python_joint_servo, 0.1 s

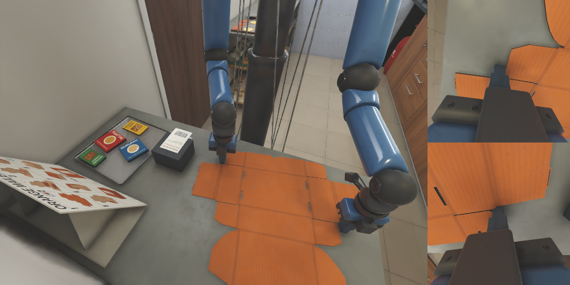R joints -7 -17 106 0 -90 14, 321 -184 12, -1 0 -100, -12 -99 0, 0. L joints -4 21 63 0 -83 -3, 555 181 12, 1 0 -100, -12 -99 0, 0. Torso joints 810. Base. Camera 791 -178 610, -68 -6 -73, -6 100 -2
right.servo_j([-0.125, -0.300, 1.857, 0.004, -1.568, 0.246])
right.gripper.move(0.000)
left.servo_j([-0.074, 0.362, 1.094, 0.000, -1.450, -0.048])
left.gripper.move(0.000)
torso.move(0.810)
base.move(0.000, 0.000, 0.000)

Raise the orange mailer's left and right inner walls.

right.servo_j([-0.081, -0.252, 1.817, 0.000, -1.567, 0.133])
left.servo_j([-0.063, 0.342, 1.125, 0.005, -1.463, 0.011])
